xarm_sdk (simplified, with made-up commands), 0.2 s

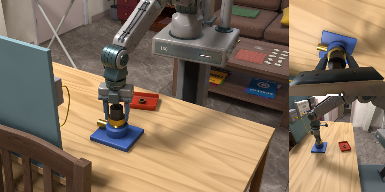R 730 -23 88, -1 0 -100, -28 96 0, 57. Base. Camera 1674 486 787, -80 -34 -50, -40 91 1
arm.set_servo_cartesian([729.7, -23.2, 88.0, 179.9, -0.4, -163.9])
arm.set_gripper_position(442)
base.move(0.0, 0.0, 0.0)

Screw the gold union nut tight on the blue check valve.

arm.set_servo_cartesian([729.9, -23.6, 89.0, 180.4, -0.3, -164.0])
arm.set_gripper_position(543)
base.move(-0.1, 0.0, 0.0)
